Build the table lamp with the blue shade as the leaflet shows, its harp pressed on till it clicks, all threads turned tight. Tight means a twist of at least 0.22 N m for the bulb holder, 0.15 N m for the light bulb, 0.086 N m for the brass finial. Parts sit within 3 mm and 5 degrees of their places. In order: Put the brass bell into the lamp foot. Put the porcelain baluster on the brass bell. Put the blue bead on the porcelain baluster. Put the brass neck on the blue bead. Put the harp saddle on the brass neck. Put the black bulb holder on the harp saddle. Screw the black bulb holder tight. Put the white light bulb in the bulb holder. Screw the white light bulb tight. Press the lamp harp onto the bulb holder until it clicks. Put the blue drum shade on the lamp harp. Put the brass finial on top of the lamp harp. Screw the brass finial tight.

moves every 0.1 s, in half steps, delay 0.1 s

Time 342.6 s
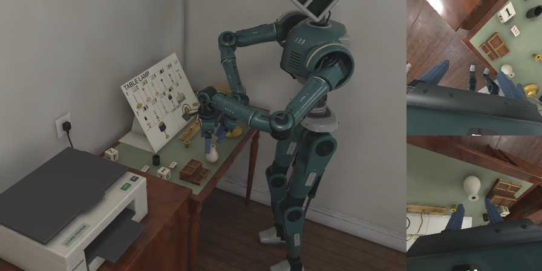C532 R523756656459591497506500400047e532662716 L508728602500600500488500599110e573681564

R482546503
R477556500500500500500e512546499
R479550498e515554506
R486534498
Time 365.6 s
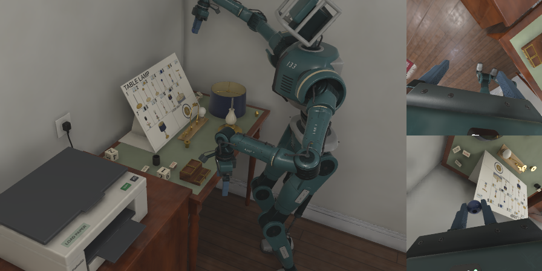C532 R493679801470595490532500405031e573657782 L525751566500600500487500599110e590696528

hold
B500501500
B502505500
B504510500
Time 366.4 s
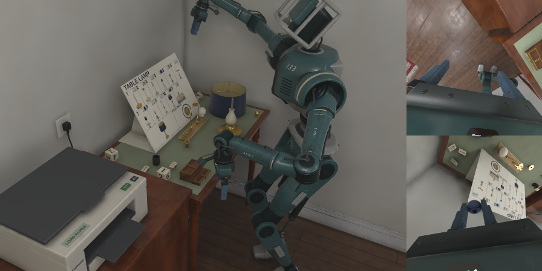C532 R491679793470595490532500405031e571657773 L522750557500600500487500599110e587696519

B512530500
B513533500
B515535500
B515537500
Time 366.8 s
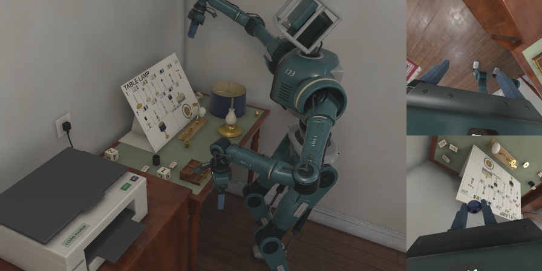C532 R487679779470595490532500405031e567657759 L519750543500600500487500599110e584696505

B516538500
B516539500
B516539500
B516539500
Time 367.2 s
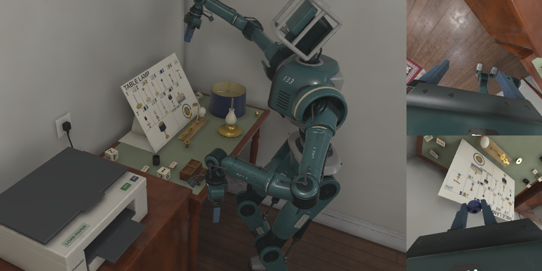C532 R482679762470595490532500405031e562657742 L514750526500600500487500599110e579696488

B515537500
B515536500
B514534500
B513531500
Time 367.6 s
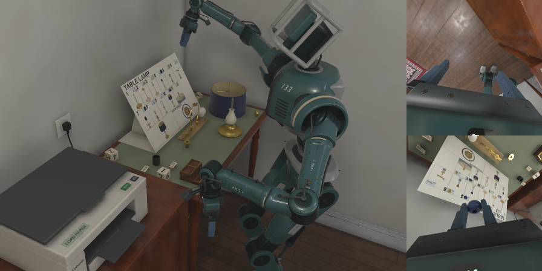C532 R479679748470595490532500405031e559657730 L510750512500600500487500599110e576696476

B511527500
B510524500
B508520500
B506516500
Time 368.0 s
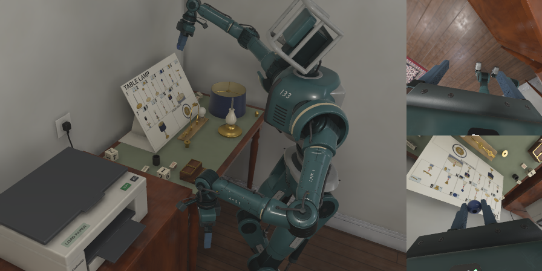C532 R475679736470595490532500405031e556657717 L507750500500600500487500599110e573696464

B504511500
B503506500
hold
hold
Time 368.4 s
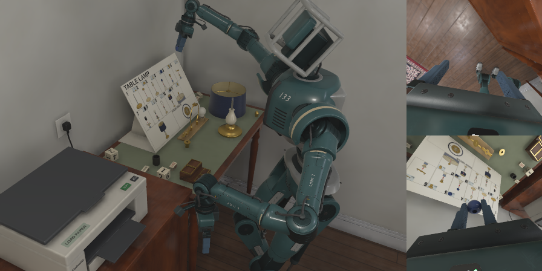C532 R474679731470595490532500405031e555657712 L506750496500600500487500599110e571696458

hold
hold
hold
R514510502500492500500
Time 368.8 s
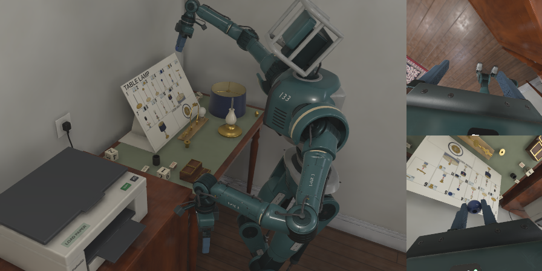C532 R474679732470595490532500405031e554657712 L506750496500600500487500599110e571696458

R531522505500480500500
R552538509500466500500
R567550510500454500500
R588564512500442500500
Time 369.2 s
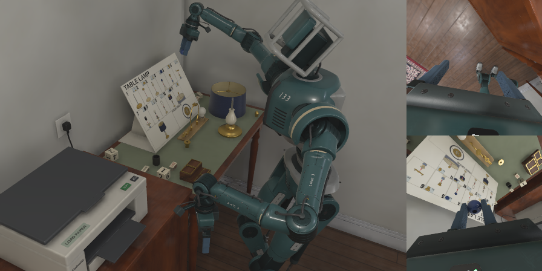C532 R482685733472595485548500412031e560660714 L506750496500600500487500599110e571696458

R602574514499434498500
R611580515499430498500
R612582514499426498500e571542502
R613582511499426498500
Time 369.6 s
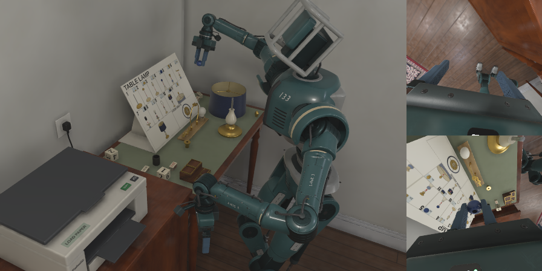C532 R503701735482595474583500444031e575668717 L506750496500600500487500599110e571696458

R612582506500426500500
R612582499500428500500e575510494
R607578493499430498500e571494492
R590564480499436498500
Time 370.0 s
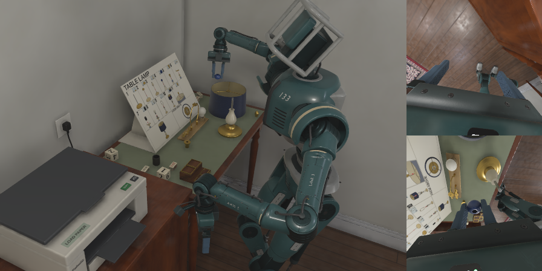C532 R527718736497595469600501493031e590675716 L506750496500600500487500599110e571696458

R572552469500446500500
R549536466500460500500
R529522471500472500500
R511514482
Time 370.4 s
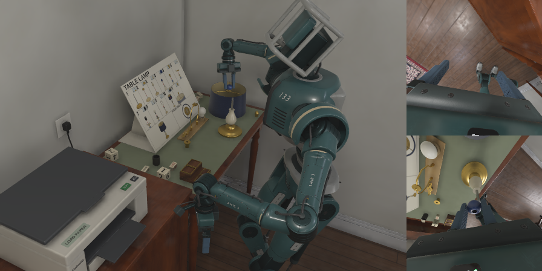C532 R540728729508595470596501528031e602675713 L506750496500600500487500599110e571696458

R502512493499496498500
R500508500
R498504501
R500502500
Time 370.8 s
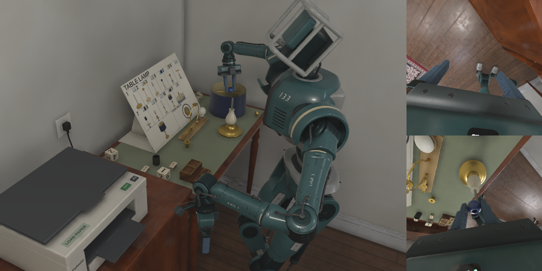C532 R541731728510595470595500532031e603675713 L506750496500600500487500599110e571696458

hold
hold
R506500491
R512502479
R516510471
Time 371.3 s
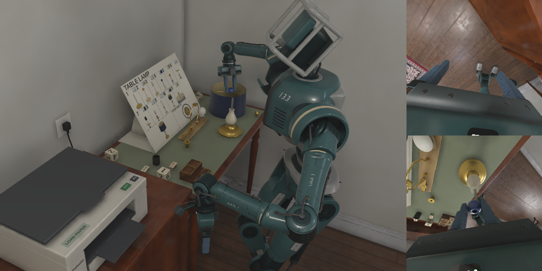C532 R542731727510595470595500532031e604675712 L506750496500600500487500599110e571696458

R516518471
R510526480
R504530492e505512496
R502538499
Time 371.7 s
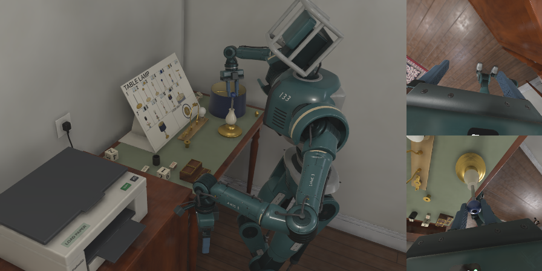C532 R544735722510595470595500532031e608676711 L506750496500600500487500599110e571696458

R501546502
R500560500
R500566500
R501556502
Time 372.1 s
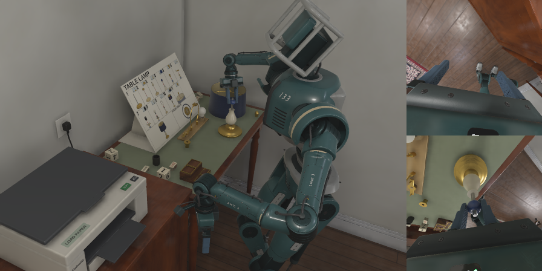C532 R544746721510595470595500532031e607677711 L506750496500600500487500599110e571696458

R501536502e497508500
R500518500e497508500
Re502504499
hold
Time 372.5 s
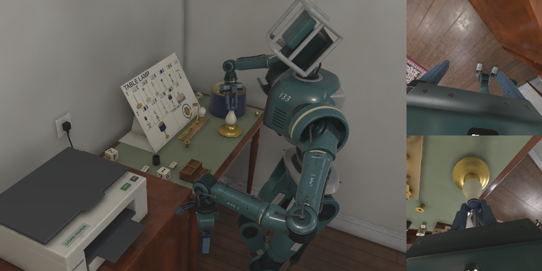C532 R544752721510595470595501532031e605679711 L506750496500600500487500599110e571696458

hold
R503504500502500499515
hold
R500502500
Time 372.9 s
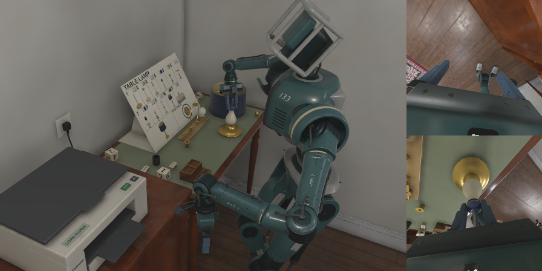C532 R544753722510595470595500532036e605679711 L506750496500600500487500599110e571696458

hold
hold
hold
R499486506
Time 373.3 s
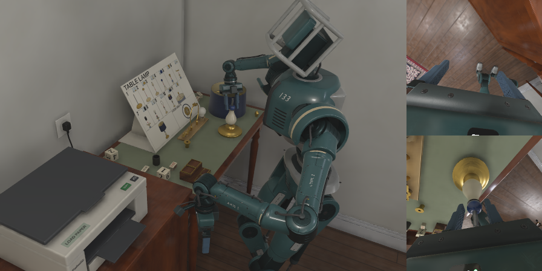C532 R544753721510595471595500532046e605679711 L506750496500600500487500599110e571696458

R497466510500498500500
R493440518501490502500
R486420518504478502503
R466406501505460504500e479486508
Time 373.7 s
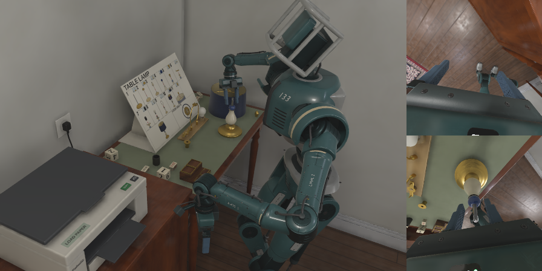C532 R543744724511595472593500537047e605677712 L506750496500600500487500599110e571696458

R442404476508442504500e458486514
R419426448509432506500e436486518
R406456428508430507500
R398486416506432508500
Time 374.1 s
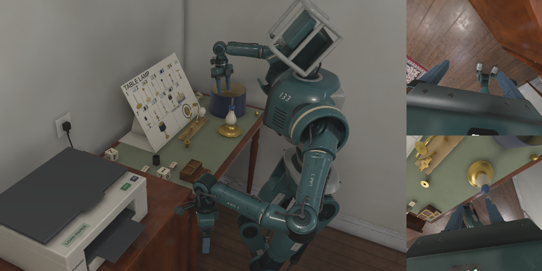C532 R530727718516597484570500571049e597674714 L506750496500600500487500599110e571696458

R396510413506432511500
R400534415506432511500
R404550417504432512500
R412568421501432512500
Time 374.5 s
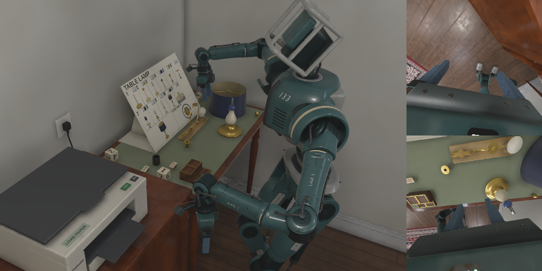C532 R509730700514599496528500596049e577669717 L506750496500600500487500599110e571696458

R417584429500432513500
R430600440497432512500
R444608452497434512500
R461604467497440512500e438510477
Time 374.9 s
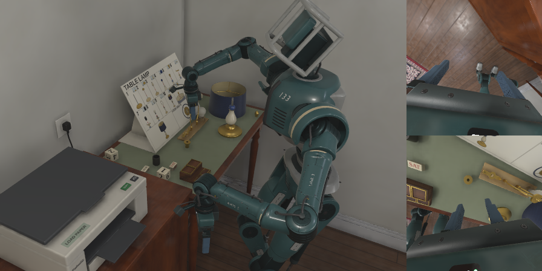C532 R491751685506600501473500596049e552667711 L506750496500600500487500599110e571696458

R476594481496450511500
R487570492496462508500
R496550498496474505500
R498528501
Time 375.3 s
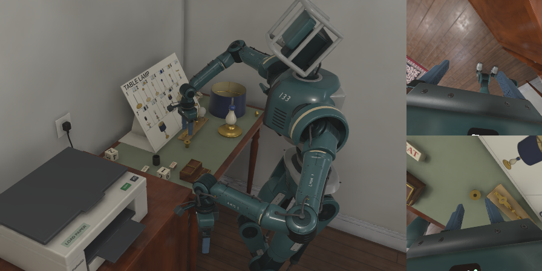C532 R488765682501600500448501585049e545669708 L506750496500600500487500599110e571696458

R498516501501496502500
R498508501
R501506502500500500500
hold
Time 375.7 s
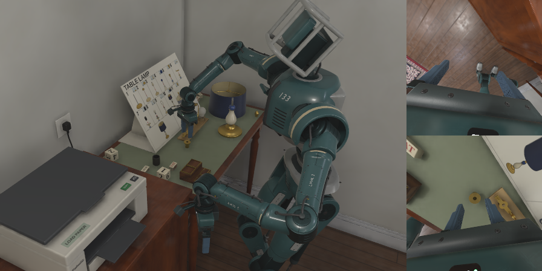C532 R488769682500600500445500583049e544671707 L506750496500600500487500599110e571696458

hold
hold
R501512502
R504528505
R502550503
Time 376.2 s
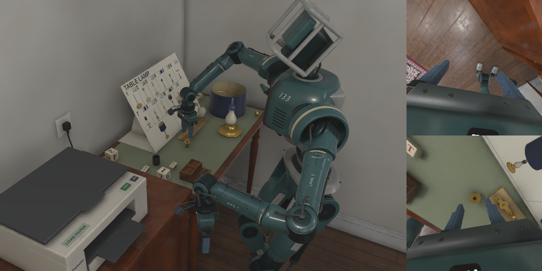C532 R488770683500600500445500583049e543672707 L506750496500600500487500599110e571696458

R501562502
R502554499
R500538500
R500518500
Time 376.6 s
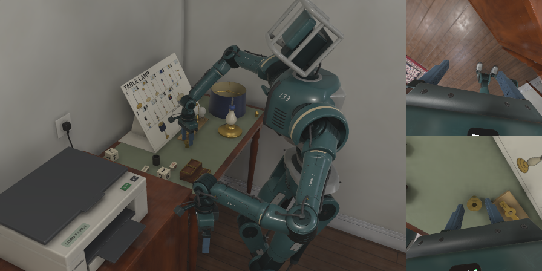C532 R488781683500600500445500583049e539675705 L506750496500600500487500599110e571696458

R500506500
hold
R500500500500500500482
hold
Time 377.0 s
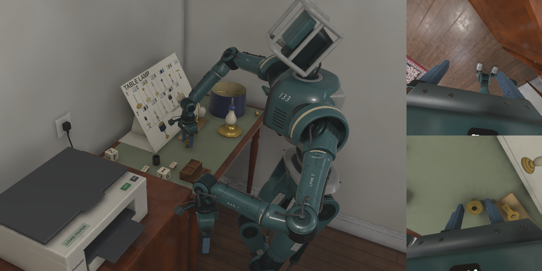C532 R488783683500600500445500583049e538676704 L506750496500600500487500599110e571696458

hold
hold
R500500500500500500497
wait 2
R500486500
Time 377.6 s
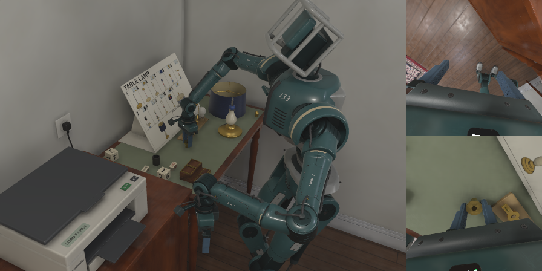C532 R488783683500600500445500583033e538676704 L506750496500600500487500599110e571696458

R500468500e509482508
R501444502e523470518
R508424507e536468525
R523406518
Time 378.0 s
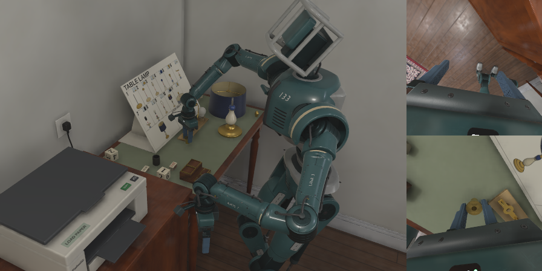C532 R489775683500600500445500583033e541673706 L506750496500600500487500599110e571696458

R541398532
R558398544
R568404551
R576410556
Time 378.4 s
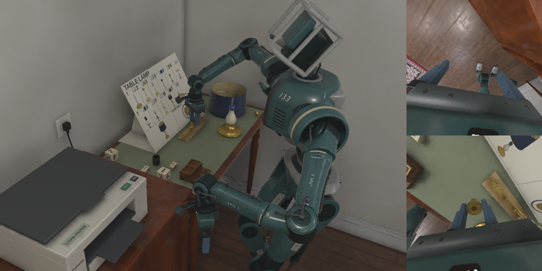C532 R498754690499600500445500583033e559668714 L506750496500600500487500599110e571696458

R581414559
R584420562
R588426564
R592434566e611516482
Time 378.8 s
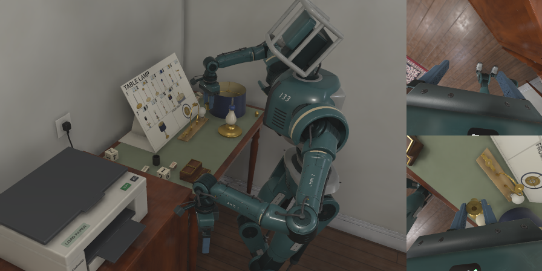C532 R515736702499600499445500583033e585669717 L506750496500600500487500599110e571696458

R593442568e599516476
R585460561e585508474
R575480554e571504475
R555494541e547506480
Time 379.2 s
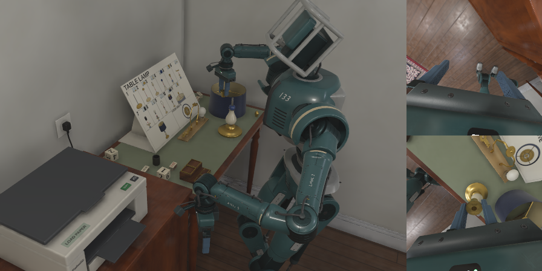C532 R533726715499600499444500583033e607672712 L506750496500600500487500599110e571696458

R537502527
R520508513
R508510504502502499500
R501508502
